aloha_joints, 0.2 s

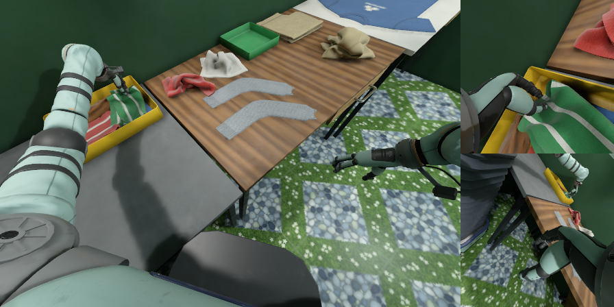R joints 42 79 -38 116 123 -67 -28, 426 -240 842, 0 -1 -100, 15 99 -1, 61, tips 13 3 105, 18 77 106, 4 77 105. L joints 49 55 4 51 59 -83 38, 608 601 840, -6 -4 -100, -84 -54 7, 15, tips 14 -31 105, 18 -44 103, 4 -73 105. Torso joints 185. Base. Head 14 49. Camera 169 20 1286, 48 16 -86, 24 -97 -5
[0.859, 0.954, 0.064, 0.882, 1.021, -1.447, 0.658, 0.18, 0.014, -0.031, 0.105, 0.018, -0.044, 0.103, 0.004, -0.073, 0.105, 0.732, 1.382, -0.669, 2.024, 2.141, -1.169, -0.481, 0.76, 0.013, 0.003, 0.105, 0.018, 0.077, 0.106, 0.004, 0.077, 0.105, 0.185, 0.000, 0.000, 0.000, 0.250, 0.848]

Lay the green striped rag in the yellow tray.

[0.822, 0.968, 0.082, 0.971, 1.035, -1.496, 0.716, 0.00, 0.015, -0.037, 0.103, 0.017, -0.036, 0.099, 0.004, -0.073, 0.105, 0.732, 1.382, -0.669, 2.024, 2.141, -1.169, -0.481, 0.76, 0.013, 0.003, 0.105, 0.018, 0.076, 0.106, 0.004, 0.077, 0.105, 0.185, 0.000, 0.000, 0.000, 0.248, 0.848]
